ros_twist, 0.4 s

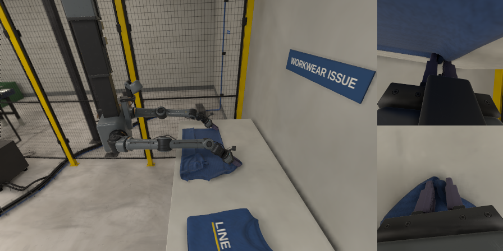R 861 -437 822, 76 -14 -64, -20 -98 -1, 25. L 872 73 821, 75 -16 -64, 20 98 0, 15. Base. Camera 360 -1347 1713, 15 86 -49, 98 -19 -5

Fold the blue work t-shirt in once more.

right_twist: {linear: {x: -0.001, y: 0.001, z: 0.000}, angular: {x: -0.01, y: 0.00, z: 0.00}}
right_gripper: {position: 0.013}
left_twist: {linear: {x: 0.000, y: 0.001, z: 0.000}, angular: {x: -0.01, y: -0.01, z: 0.00}}
left_gripper: {position: 0.012}
cmd_vel: {linear: {x: 0.000, y: 0.000}, angular: {z: 0.000}}
